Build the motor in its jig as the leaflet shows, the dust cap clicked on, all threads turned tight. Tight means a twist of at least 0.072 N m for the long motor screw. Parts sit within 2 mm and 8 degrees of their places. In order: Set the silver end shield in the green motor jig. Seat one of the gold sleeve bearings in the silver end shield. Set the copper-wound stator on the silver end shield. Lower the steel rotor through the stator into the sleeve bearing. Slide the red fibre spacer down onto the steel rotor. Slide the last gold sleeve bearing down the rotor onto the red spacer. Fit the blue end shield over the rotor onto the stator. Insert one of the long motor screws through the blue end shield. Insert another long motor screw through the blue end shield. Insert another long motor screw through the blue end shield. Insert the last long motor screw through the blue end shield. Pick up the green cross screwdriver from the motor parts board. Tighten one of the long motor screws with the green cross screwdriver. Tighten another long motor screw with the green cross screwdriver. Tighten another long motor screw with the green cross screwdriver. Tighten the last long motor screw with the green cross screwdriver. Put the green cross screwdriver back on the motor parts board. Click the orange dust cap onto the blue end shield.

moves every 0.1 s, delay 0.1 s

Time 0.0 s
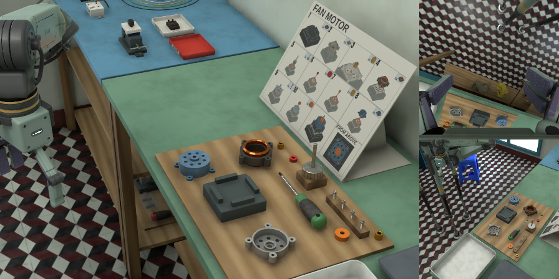C533 R430652448500600500428500569120e422621533

hold
B503499496
B512495487
B525489475
B536484463
B546480452
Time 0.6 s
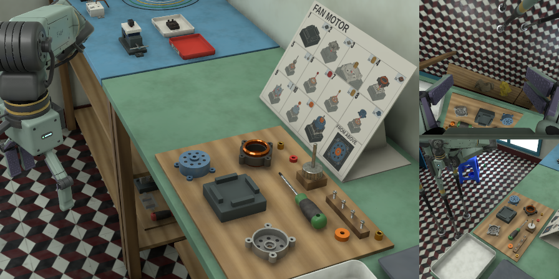C533 R437651445501600500432500573120e430621531

B551477446
B555474442
B556473441
B555474441
B552476445
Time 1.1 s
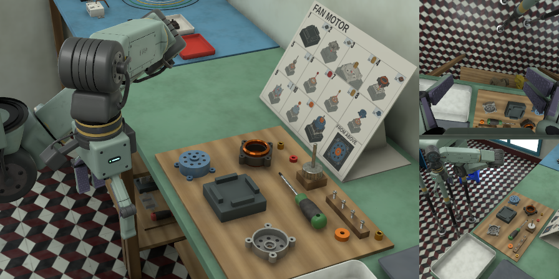C533 R465652431500600500448500586120e474621517

B545480452
B536484461
B525489472
B514494486
hold
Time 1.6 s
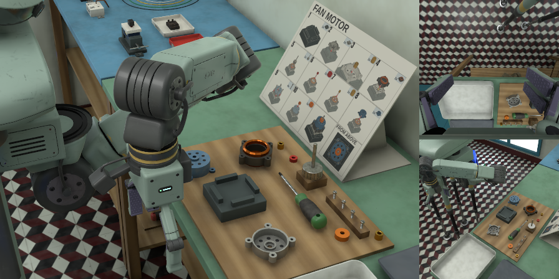C533 R482652417500600500462500592120e507621499

hold
hold
hold
hold
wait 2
R500495500e500495500
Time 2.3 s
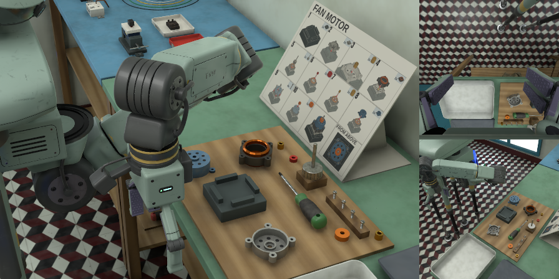C533 R482652417500600500462500592120e508621498

R500487500e500487500
R500482500e500481500
R500483500e500482500
R500489500e500488500
R500496500
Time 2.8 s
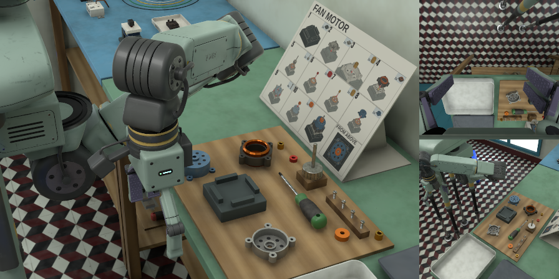C533 R482644417500600500462500592120e508614498

hold
hold
hold
R506505509500498500474
R514512518500496500500
R522519528500495500500
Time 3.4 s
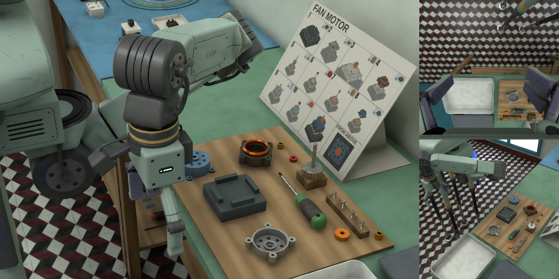C533 R483645419500600500461500592120e509614500

R527523534500494500500
R529525537500492500500
R529526538500492500500e487521546
R529526537501492500500e479512546
R530525537501492500500e473505544
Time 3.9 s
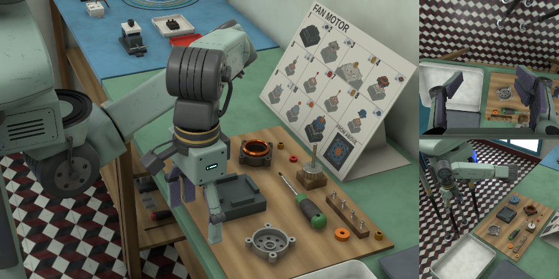C533 R497657436500600499450501586094e507627521

R530525537500493500500e472506540
R529525538500493499500e474511536
R529525537501492499500e472504531
R529525537501492500500e474506527
R529525538500492500500e479515524
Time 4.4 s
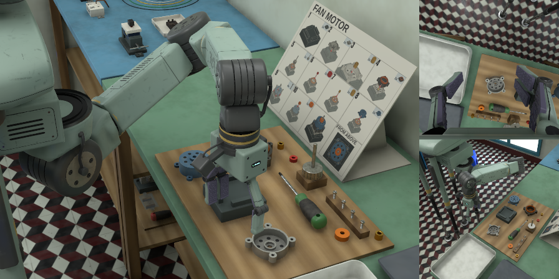C533 R513671457500600500438500578094e492631542

R529526537500493499500
R528527534501493499500
R525528530501494499500
R516526520500496499500
R507522509
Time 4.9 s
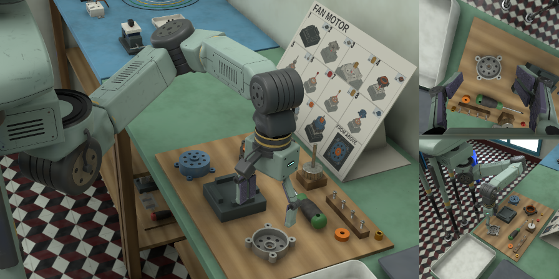C533 R528686476500600500428500570094e483641553

R502514502
hold
hold
hold
hold
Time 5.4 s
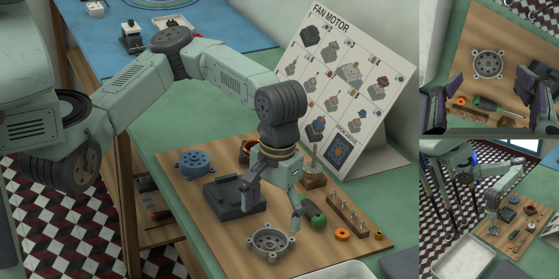C533 R530692479500600500427500568094e482645554

R500505498
R500510497
R500514497
R500516498
R499518499
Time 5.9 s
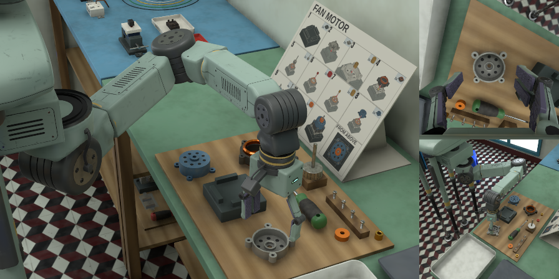C533 R530697477500600500427500568094e483646554

R499519499
R500516500
R500512500
R500507500
hold
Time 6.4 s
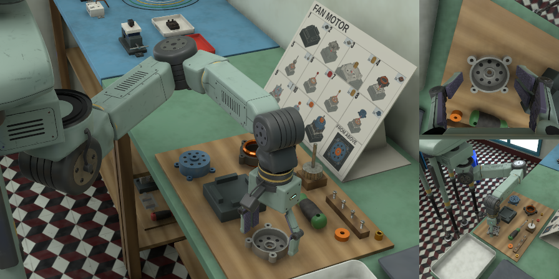C533 R530705477500600500427500568094e483650555

R500500500
R500499500500500500470
hold
hold
hold
hold
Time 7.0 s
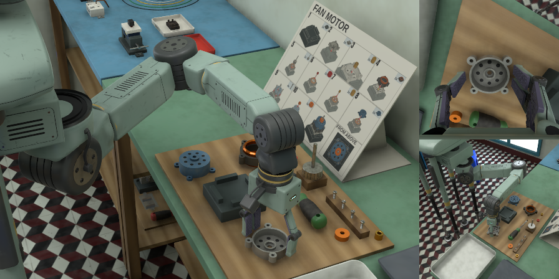C533 R530705477500600500427500568081e483651555

hold
hold
hold
R500500500500500500492
hold
